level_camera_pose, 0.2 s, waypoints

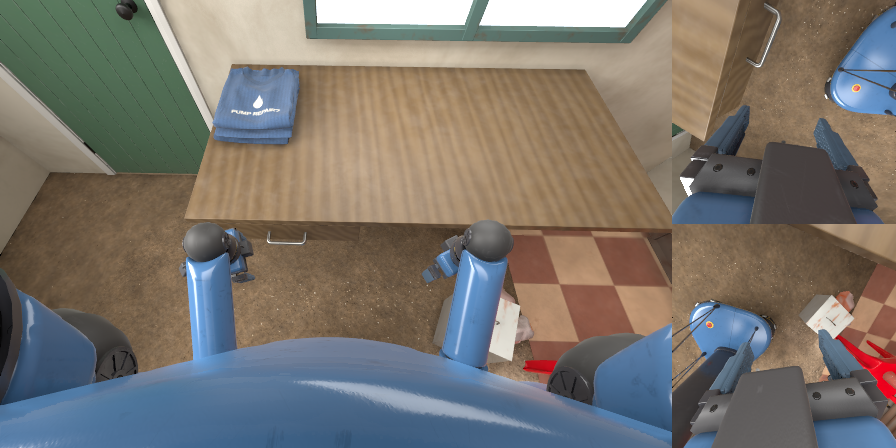R 271 693 250, 1 99 14, 90 -7 44, 94. L -238 712 281, 1 97 24, 28 23 -93, 94. Base. Camera 1595, 0 88 47, 100 0 0
R568673313501599514590493544094 L441678320501597524528523407094 B500500500

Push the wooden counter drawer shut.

done
